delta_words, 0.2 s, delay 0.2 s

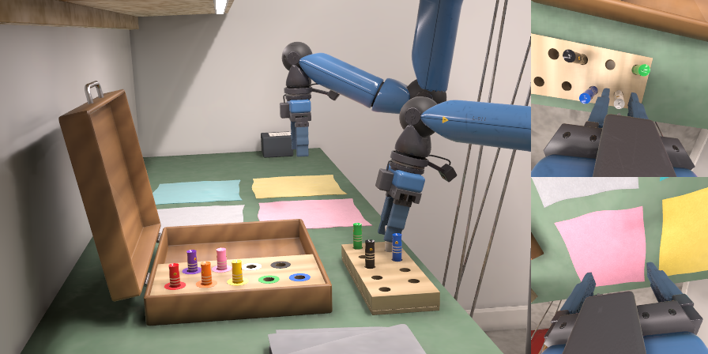R 74 288 1592, 0 100 0, -8 0 100, 94. L 219 380 1168, -26 97 -2, -7 0 100, 36. Base. Camera 449, -1 22 98, 100 4 0

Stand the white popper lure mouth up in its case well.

L right 0 tipaway 0 close 3 B500500500
